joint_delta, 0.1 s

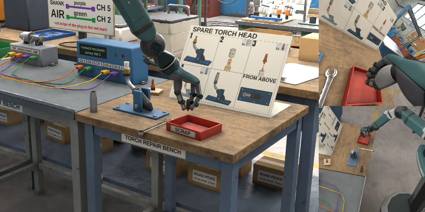R joints 50 75 74 -7 -5, 503 -503 79, -2 -6 -100, 70 -71 2, 5, tips 15 38 124, 24 56 125, 6 59 125. Torso joints 835. Base. Camera -988 -1070 582, 87 39 -30, 41 -91 1

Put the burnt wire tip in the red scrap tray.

R519537446513495495t499509497i499497499m500493497 B500500500
